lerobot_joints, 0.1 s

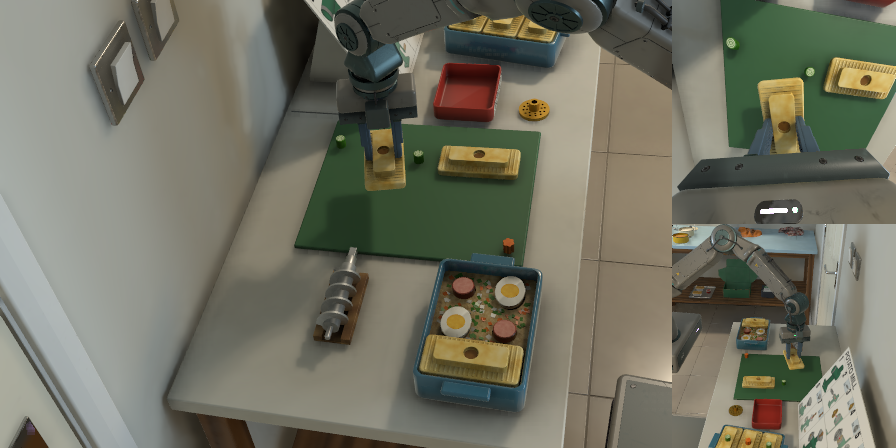R joints -17 46 -37 90 32 55 43, 622 -64 98, 0 0 -100, -95 -31 0, 32. Torso joints 525. Base. Camera 244 924 1047, 30 -63 -72, -94 -31 -13
{"j1.pos": -17.5, "j2.pos": 46.0, "j3.pos": -36.5, "j4.pos": 90.0, "j5.pos": 31.8, "j6.pos": 54.8, "j7.pos": 42.8, "grip.pos": 29, "t1.pos": 524.7, "forward.pos": 0.0, "left.pos": 0.0, "turn_left.pos": 0.0}

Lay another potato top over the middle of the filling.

{"j1.pos": -21.1, "j2.pos": 41.2, "j3.pos": -35.0, "j4.pos": 96.5, "j5.pos": 29.0, "j6.pos": 51.7, "j7.pos": 36.6, "grip.pos": 27, "t1.pos": 524.7, "forward.pos": -0.1, "left.pos": 0.0, "turn_left.pos": 0.0}
